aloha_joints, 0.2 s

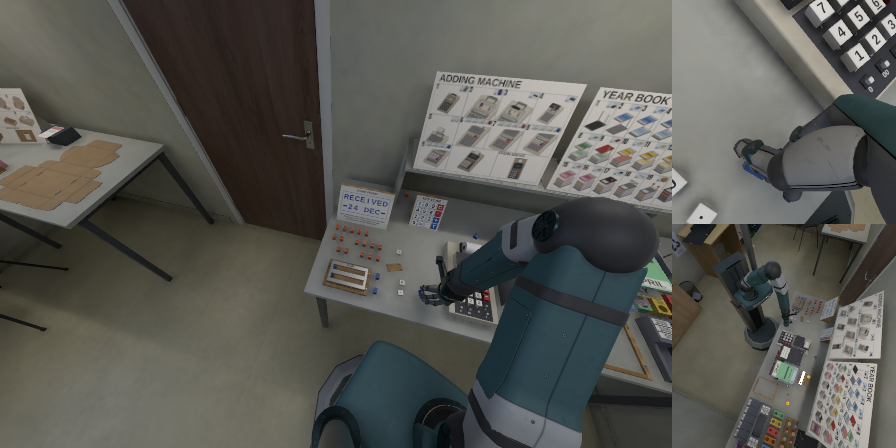R joints -16 41 130 7 76, 391 134 44, -27 53 -80, 42 -69 -59, 0, tips 54 48 116, 21 48 121, 5 37 105. Torso joints 707. Base. Camera -3 219 850, 46 36 -81, 62 -79 0
[-0.283, 0.714, 2.277, 0.116, 1.332, 0.00, 0.054, 0.048, 0.116, 0.021, 0.048, 0.121, 0.005, 0.037, 0.105, 0.707, 0.000, 0.000, 0.000]

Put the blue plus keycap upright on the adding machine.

[-0.132, 0.636, 2.302, 0.109, 1.260, 0.00, 0.054, 0.048, 0.116, 0.021, 0.049, 0.122, 0.005, 0.038, 0.105, 0.707, 0.000, 0.000, 0.000]
